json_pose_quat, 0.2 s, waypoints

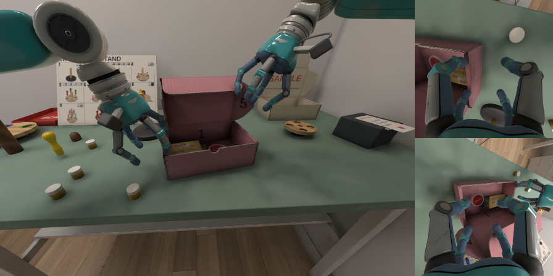R 485 -125 1025, -11 49 -86, 55 75 36, 59, tips 0 -40 123, 39 0 123, 0 33 122, -40 0 123. L 444 112 925, 9 -28 -96, -85 48 -22, 81, tips 0 47 123, 46 0 123, 0 -47 123, -46 0 123. Base. Head -3 30. Camera 166 -5 1104, 86 -5 -50, -5 -100 0
{"right": {"position": [0.485, -0.125, 1.025], "rotation": [0.128, -0.267, -0.927, -0.229], "gripper": 0.059, "thumb": [0.000, -0.040, 0.123], "index": [0.039, 0.000, 0.123], "middle": [0.000, 0.033, 0.122], "ring": [-0.040, 0.000, 0.123]}, "left": {"position": [0.444, 0.112, 0.925], "rotation": [0.032, 0.488, -0.860, 0.144], "gripper": 0.081, "thumb": [0.000, 0.047, 0.123], "index": [0.046, 0.000, 0.123], "middle": [0.000, -0.047, 0.123], "ring": [-0.046, 0.000, 0.123]}, "base": [0.000, 0.000, 0.000], "head": [-0.053, 0.524]}

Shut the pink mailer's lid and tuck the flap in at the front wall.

{"right": {"position": [0.483, -0.131, 1.029], "rotation": [0.129, -0.268, -0.927, -0.228], "gripper": 0.064, "index": [0.040, 0.000, 0.123], "middle": [0.000, 0.038, 0.123]}, "left": {"position": [0.441, 0.114, 0.915], "rotation": [0.039, 0.488, -0.863, 0.126], "gripper": 0.066, "index": [0.037, 0.000, 0.123], "middle": [0.000, -0.032, 0.123], "ring": [-0.047, 0.000, 0.123]}}
